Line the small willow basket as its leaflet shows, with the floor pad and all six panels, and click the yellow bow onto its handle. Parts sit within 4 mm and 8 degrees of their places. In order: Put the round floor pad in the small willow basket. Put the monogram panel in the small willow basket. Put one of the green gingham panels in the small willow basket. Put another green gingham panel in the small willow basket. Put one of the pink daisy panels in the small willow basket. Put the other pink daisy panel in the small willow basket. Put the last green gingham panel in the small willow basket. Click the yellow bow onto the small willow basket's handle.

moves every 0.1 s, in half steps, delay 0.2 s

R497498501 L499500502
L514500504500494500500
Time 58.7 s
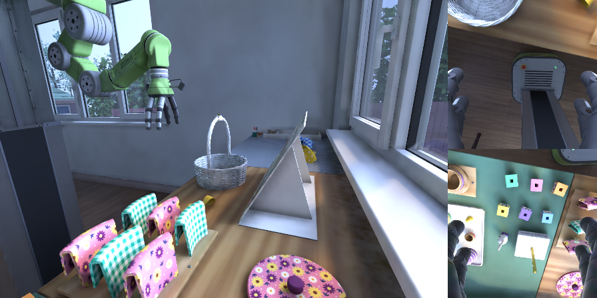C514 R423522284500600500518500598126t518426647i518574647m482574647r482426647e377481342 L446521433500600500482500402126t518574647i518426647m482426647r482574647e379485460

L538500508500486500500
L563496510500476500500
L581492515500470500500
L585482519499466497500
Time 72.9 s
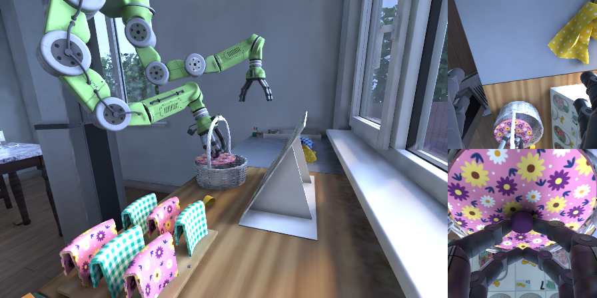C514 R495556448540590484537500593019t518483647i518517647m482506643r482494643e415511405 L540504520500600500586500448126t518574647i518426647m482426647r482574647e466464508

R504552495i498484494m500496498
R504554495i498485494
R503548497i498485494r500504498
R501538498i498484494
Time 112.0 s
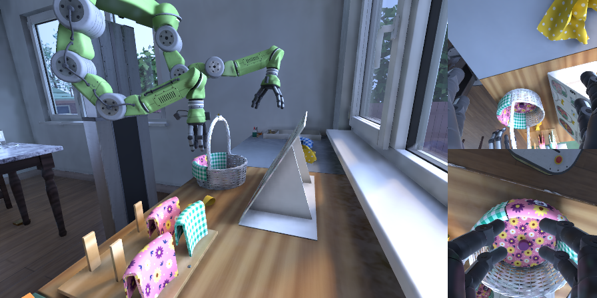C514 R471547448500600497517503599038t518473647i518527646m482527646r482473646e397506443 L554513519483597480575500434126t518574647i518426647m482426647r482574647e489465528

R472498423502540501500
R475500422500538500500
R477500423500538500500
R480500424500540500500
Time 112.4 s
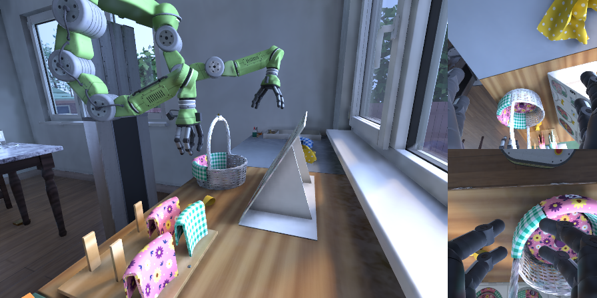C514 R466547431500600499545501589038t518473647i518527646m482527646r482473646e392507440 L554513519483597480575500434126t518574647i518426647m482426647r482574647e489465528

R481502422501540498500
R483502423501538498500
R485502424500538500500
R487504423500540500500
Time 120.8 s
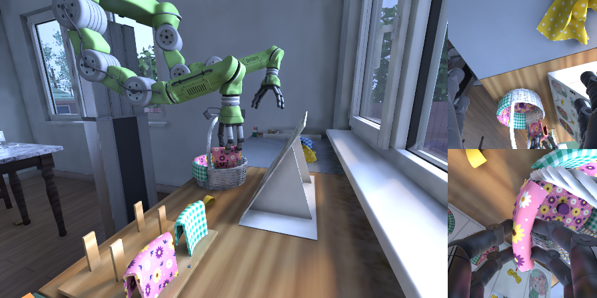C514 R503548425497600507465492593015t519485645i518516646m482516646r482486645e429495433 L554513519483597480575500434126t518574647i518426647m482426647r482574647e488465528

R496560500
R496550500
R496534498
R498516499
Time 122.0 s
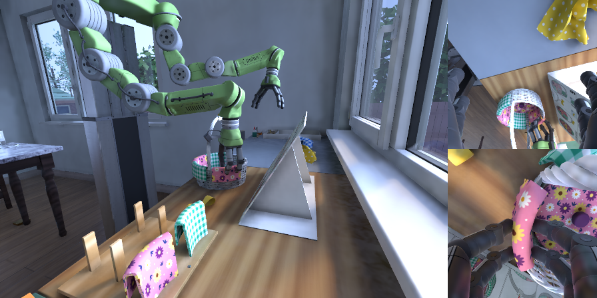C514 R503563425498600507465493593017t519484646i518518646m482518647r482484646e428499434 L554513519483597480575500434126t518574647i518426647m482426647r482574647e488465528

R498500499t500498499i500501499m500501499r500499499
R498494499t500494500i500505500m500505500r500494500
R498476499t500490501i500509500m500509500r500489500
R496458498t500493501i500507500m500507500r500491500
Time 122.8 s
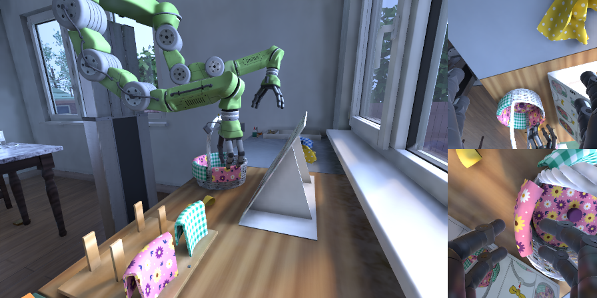C514 R504554423498600506465494593037t519474646i518527646m482527646r482473646e429497433 L554513519483597480575500434126t518574647i518426647m482426647r482574647e488465528

R503486408497484501500
R493490399496482498500
R479492397497482497500
R466494401495482496500
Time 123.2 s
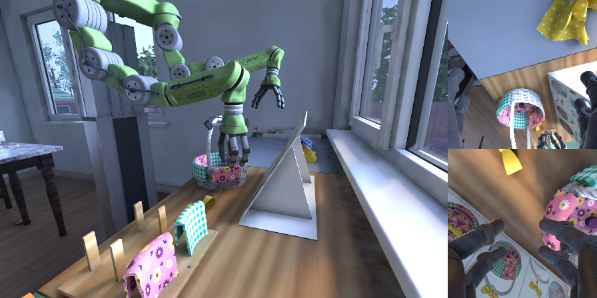C514 R505551404497600505455495589037t519473646i518527646m482527646r482473646e432493426 L555514519483597480575500434126t518574647i518426647m482426647r482574647e488465528

R456496405494480498500
R451498405494480498500
R449500406496482498500
R449500406496480498500
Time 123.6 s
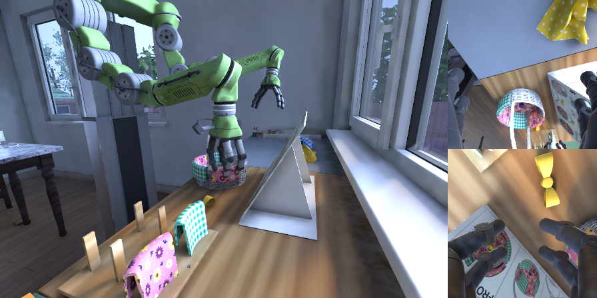C514 R497550383499600502442498582037t519473646i518527646m482527646r482473646e429493418 L554513519483597480575500434126t518574647i518426647m482426647r482574647e488465528

R451500405494480498500
R451502405494480498500
R451502407497478497500
R451502407497478497500
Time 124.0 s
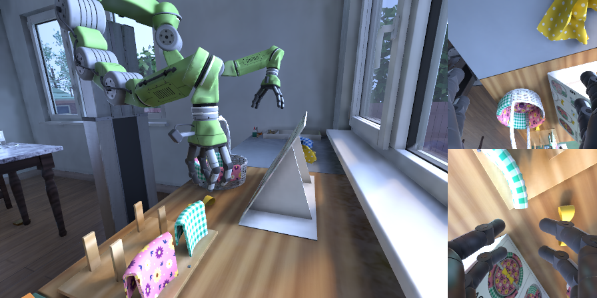C514 R486551363501600499431501572037t519473646i518527646m482527646r482473646e425492410 L554513519483597480575500434126t518574647i518426647m482426647r482574647e488465528

R451500407495480496500
R450500409495480496500
R449502411497480497500
R450502418496480498500
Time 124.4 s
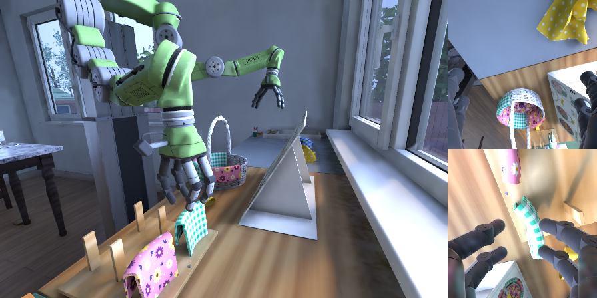C514 R476551343504600498420504560037t519473646i518527646m482527646r482473646e421489401 L554513519483597480575500434126t518574647i518426647m482426647r482574647e488465528

R457500432496484498500
R467500449497488497500
R483498473
R494498493498498499500
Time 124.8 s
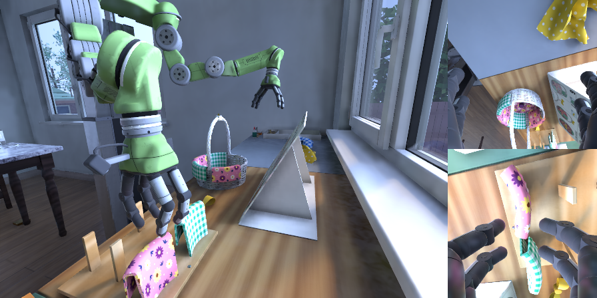C514 R468552328506600497413506550037t519473646i518527646m482527646r482473646e419485392 L554513518483597480575500434126t518574647i518426647m482426647r482574647e488465528

hold
hold
hold
hold
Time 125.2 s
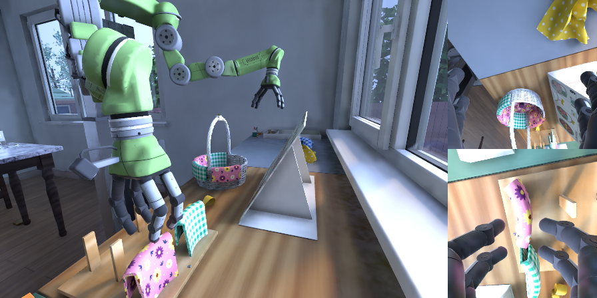C514 R467552327506600497413507549037t519473646i518527646m482527646r482473646e419485392 L554513519483597480575500434126t518574647i518426647m482426647r482574647e488465528

R497524501t500505500i500496500m500495500r500504500
R497550501
R497556501t500505500i500496500r500504500
R498542499t500505500i500496500m500495500r500504500
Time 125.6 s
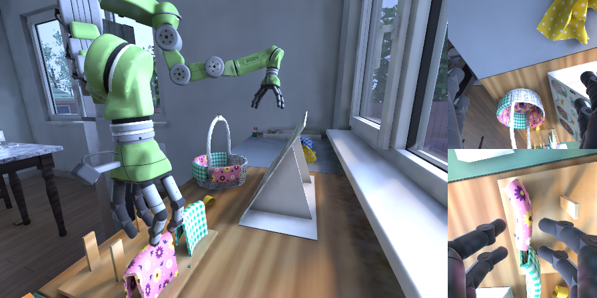C514 R467557327506600497413506549031t519477646i518524646m482524646r482476646e419486391 L554513519483597480575500434126t518574647i518426647m482426647r482574647e488465528

R497522501t500505500i500496500r500504500
Rt500505500i500496500m500496500r500504500
Rt500505500i500496500m500495500r500504500
Rt500505500i500496500r500504500
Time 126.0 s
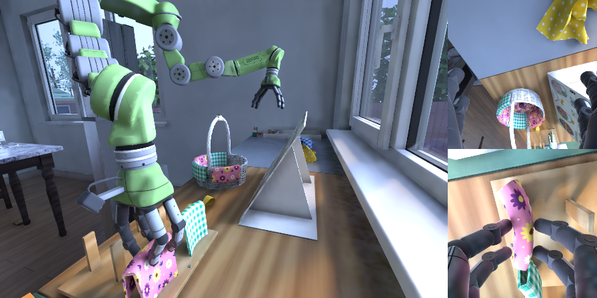C514 R467563326506600497413506549021t519483646i518520646m482519646r482480646e420486391 L554513518483597481575500434126t518574647i518426647m482426647r482574647e488465528

Rt500499500i500501500m500499500r500504500
R499500502t500512495i500483494m500483494r500516494
Rt500524487i500466482m500467482r500532483
Rt500532480i500456471m500456470r500542472
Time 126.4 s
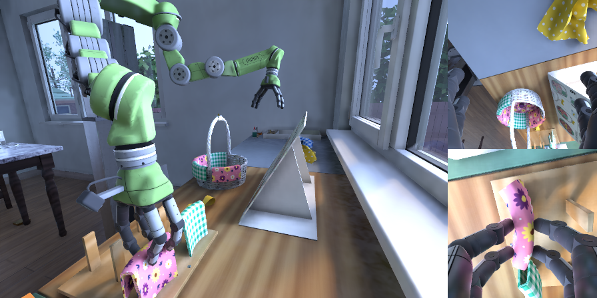C514 R467563326506600497413507549018t519485647i518519646m482517647r482483646e420486391 L554513519483597480575500434126t518574647i518426647m482426647r482574647e488465528

Rt500531481i500457472
Rm500458472
Rt500530482r500540474
hold
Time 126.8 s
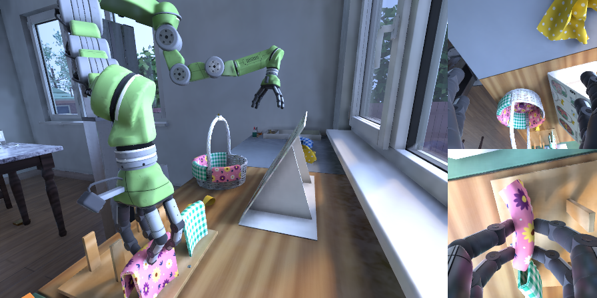C514 R467563326506600497413507549015t519487645i518518646m482516646r482484645e420486391 L554513518483597480575500434126t518574647i518426647m482426647r482574647e488465528

R497482501
R497456501
R497434501
R497424501
R500426504500502500500
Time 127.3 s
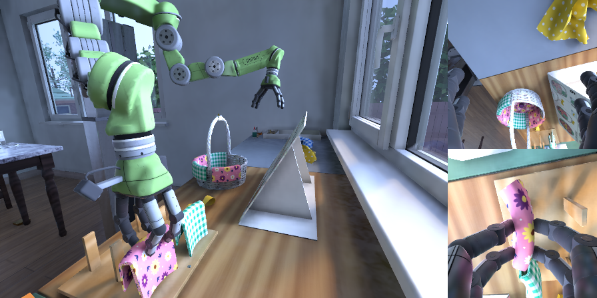C514 R467556326506600496413507549015t519487645i518518646m482516646r482484645e419486392 L554513518483597481575500434126t518574647i518426647m482426647r482574647e488465528

R504436511500504500500
R515452526502512501500
R532466548502522501500
R543476568502530501500
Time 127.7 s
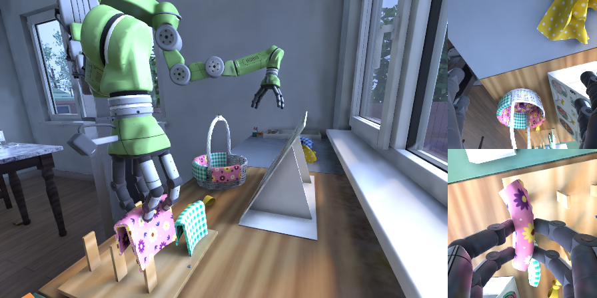C514 R469542329506600496415508553015t519487645i518518646m482516646r482484645e419484394 L554513518483597481575500434126t518574647i518426647m482426647r482574647e488465528

R549480580500536500500
R549484584500538500500
R546488585502538501500
R544490584502538501500
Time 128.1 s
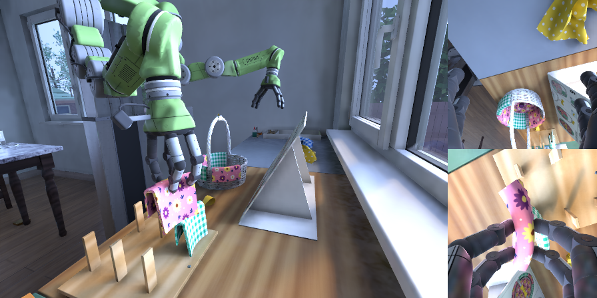C514 R479538345505600494431508572015t519487645i518518646m482516646r482484645e422488403 L554513519483597481575500434126t518574647i518426647m482426647r482574647e488465528

R544490584502538501500
R542490585502538501500
R539492586500536500500
R537494587500536500500
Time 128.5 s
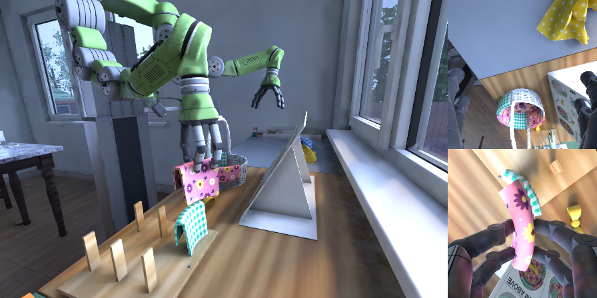C514 R489536363503600493454507589015t519487645i518518646m482516646r482484645e425490411 L554513519483597481575500434126t518574647i518426647m482426647r482574647e488465528

R537494587503538499500
R535494585503538499500
R534496584502538501500
R532498583500538500500
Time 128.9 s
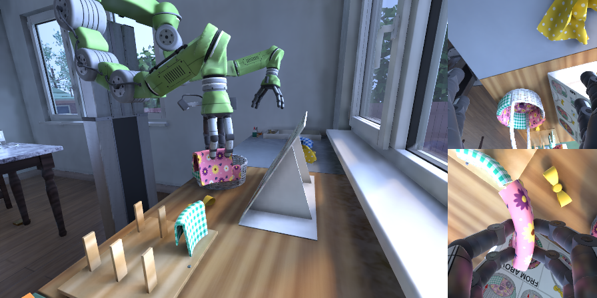C514 R497535382501600493481507598015t519487645i518518646m482516646r482484645e429491419 L554513519483597480575500434126t518574647i518426647m482426647r482574647e488465528

R530498582501538498500
R528500582501538498500
R526500581502538501500
R523502579502538501500
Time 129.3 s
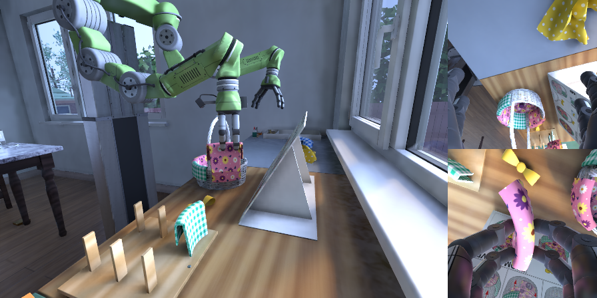C514 R504535399500600492509508599015t519487645i518518646m482516646r482484645e433491426 L554513519483597480575500434126t518574647i518426647m482426647r482574647e488465528

R521502579501538498500
R519502578501538498500
R516504574503538499500
R514504574503538499500t500529483m500457471
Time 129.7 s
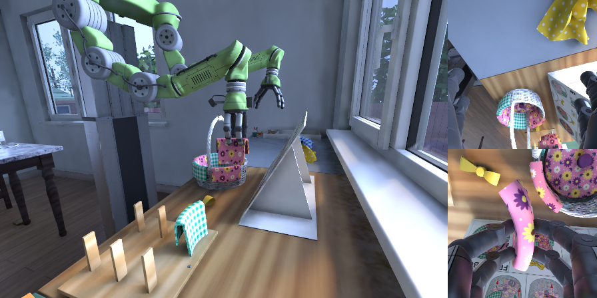C514 R509536417497600493537508593015t519487645i518518646m482516646r482484645e437491433 L554513519483597480575500434126t518574647i518426647m482426647r482574647e488465528

R514504574500538500500
R513504575500538500500
R512504573501538498500
R511506572501538498500
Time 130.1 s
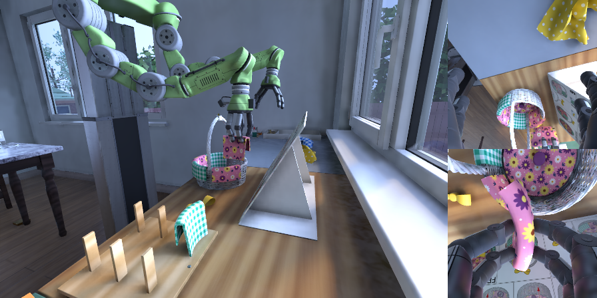C514 R513537433495600494561508579015t518487645i518518646m482516646r482484645e440491439 L554513519483597480575500434126t518574647i518426647m482426647r482574647e488465528

R510508574501538498500
R511508572501536498500
R508506569503534499500
R505506559503532499500
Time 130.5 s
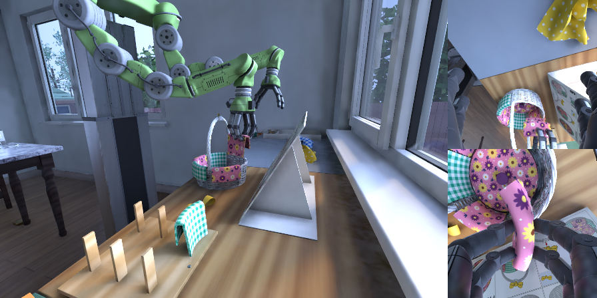C514 R516539449494600495581507559015t518487645i518518646m482516646r482484645e443489446 L554513519483597480575500434126t518574647i518426647m482426647r482574647e488465528

R504504547501526498500
R502502531501516498500
R499500513
R497498503
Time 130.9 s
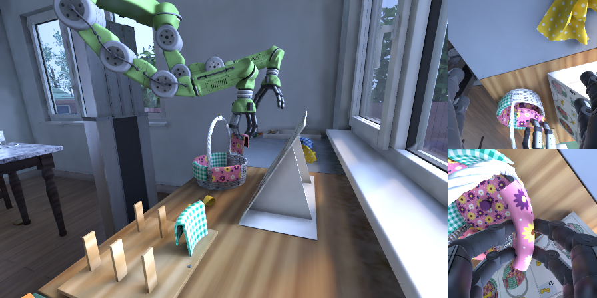C514 R518541459494600497590507543015t518487645i518518646m482516646r482484645e445488450 L554514519483597480575500434126t518574647i518426647m482426647r482574647e488465528

hold
R496498498500500500500
R496508500500496500500
R492526503503488499500
R489544504503484497500
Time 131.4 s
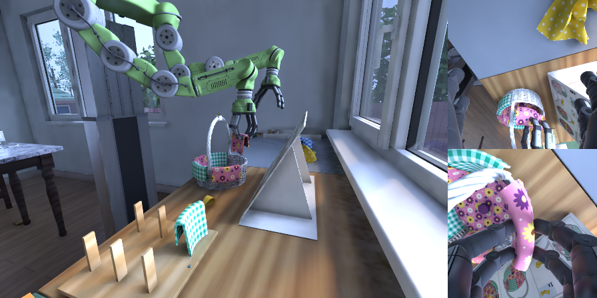C514 R518541460494600497590507542015t518487645i518518646m482516646r482484645e445488450 L554513519483597480575500434126t518574647i518426647m482426647r482574647e488465528

R490556502502488496500
R494564499
R496564498
R496556498
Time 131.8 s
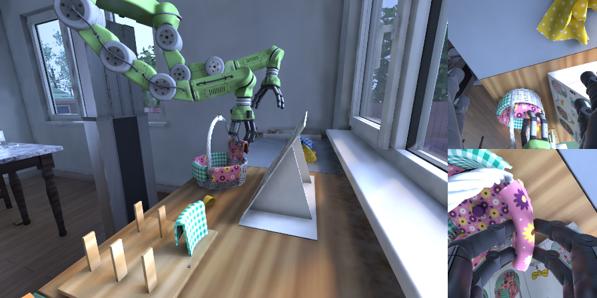C514 R516551460495600498586505550015t518487645i518518646m482516646r482484645e443491450 L554513519483597480575500434126t518574647i518426647m482426647r482574647e488465528

R496542500
R496526498
R498510499
hold
